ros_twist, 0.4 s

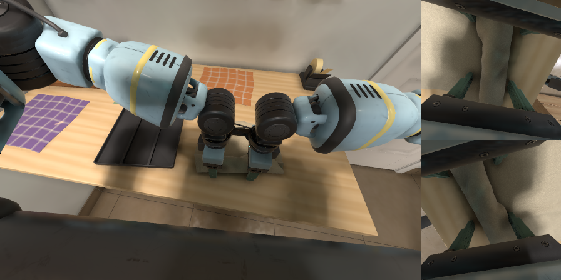R 417 -99 15, 1 -1 -100, 100 -9 1, 74. L 417 9 15, -1 -1 -100, -100 10 1, 76. Base. Head 5 55. Camera 207 6 431, 57 5 -82, 9 -100 0

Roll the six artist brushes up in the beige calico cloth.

right_twist: {linear: {x: -0.013, y: 0.001, z: 0.000}, angular: {x: 0.00, y: 0.00, z: 0.00}}
right_gripper: {position: 0.066}
left_twist: {linear: {x: -0.002, y: 0.001, z: 0.000}, angular: {x: 0.00, y: 0.00, z: 0.00}}
left_gripper: {position: 0.068}
cmd_vel: {linear: {x: 0.000, y: 0.000}, angular: {z: 0.000}}
head: {pan: 0.00, tilt: 0.00}
